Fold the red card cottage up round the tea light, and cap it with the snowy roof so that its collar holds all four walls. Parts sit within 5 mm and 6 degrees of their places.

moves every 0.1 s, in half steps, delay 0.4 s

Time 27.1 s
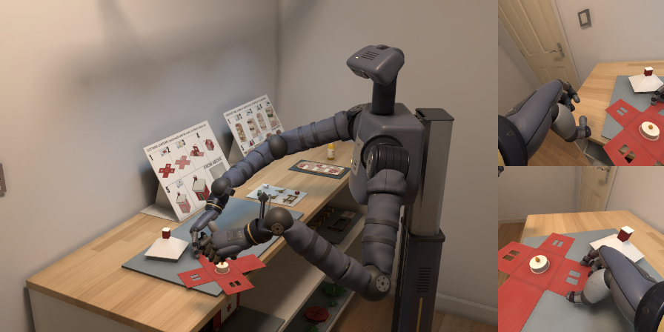C521 R463716641524586454412499453043t518507625i516586626m507543567r490540560l479540554e520661738 L473686579469588535595525521017t517476606i517430607m506457574r490460566l479461560e574697564

R502512545493496495500t497499500i499500500m500500503r500500503l500500502 L456534588485496469500
R502512565489494492500i499500500m500500504r500499503l500499503 L457534590485496469500
R505512576487494492500t497498500i499500500m500500503r500499503 L458536588483496469500
R503512572489494492500m500500503r500500503l501499502 L459544578485496473500
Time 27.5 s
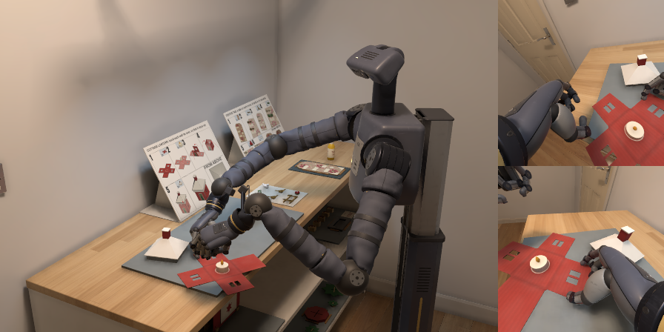C521 R464716641524585454412499452044t518507625i516587626m506544565r490541558l479541553e521662739 L466693596489596524597505522017t517476606i517430607m506457574r490460566l479461560e555694572

R502512557491494492500t496500500i499498500 L464552563488498477500
R502512533t497504500i500494500m499500500r500501500l501500500 L474560532494500487500
R502514513t497508500i500489500m500500497r500500497l500501498 L483558505499500496500
L491536494
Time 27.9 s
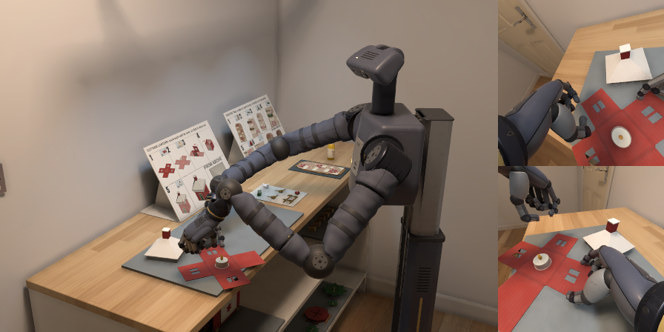C521 R464717654530579447414499449045t519507625i516589626m506544569r490541561l478540556e526667750 L458702615513598513595485526017t517476606i517430607m506457574r490460566l479461560e538688587

Rt496505500i499492500m500500497r500500497l500501498 L496512497
Rt496503500i499495500m500500497r500501497l500501498
Rt496501500i499496500r500501498
Rt496500500i499498500m501500500r500501500l501500500
